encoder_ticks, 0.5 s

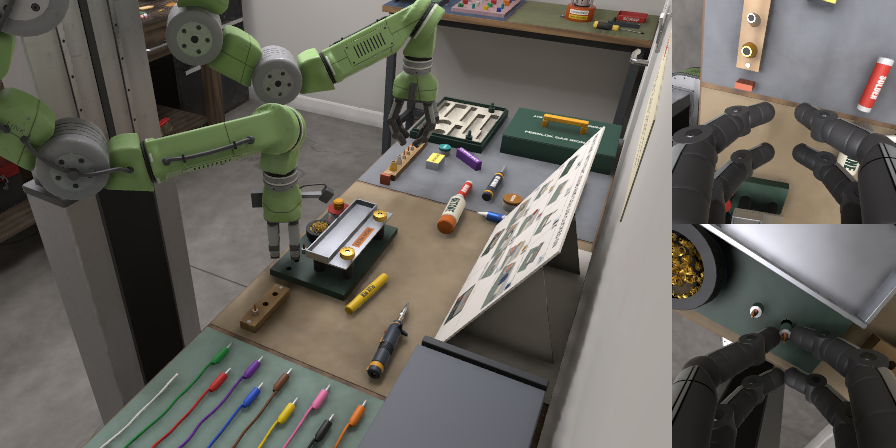R joints -49 -43 75 65 144 117 -114, 279 53 903, -3 5 -100, 55 -83 -6, 5, tips 18 -9 147, 18 12 147, -18 7 146, -18 -7 146. L joints 41 -24 69 69 116 152 -91, 361 439 995, 0 0 -100, 97 23 0, 14, tips 18 15 147, 18 -15 147, -18 -15 147, -18 15 147. Torso joints 813. Base. Camera 791 -670 1551, -41 72 -56, 87 49 1
1490,1556,2907,2782,3686,3381,756,5,18,-9,147,18,12,147,-18,7,146,-18,-7,146,2512,1774,2837,2837,3372,3781,1009,14,18,15,147,18,-15,147,-18,-15,147,-18,15,147,813,0,0,2048

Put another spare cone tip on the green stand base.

1490,1564,2886,2779,3699,3358,768,0,18,-5,145,18,5,145,-18,4,145,-18,-4,145,2511,1773,2837,2837,3372,3781,1009,15,18,15,147,18,-16,147,-18,-15,147,-18,15,147,813,0,0,2048
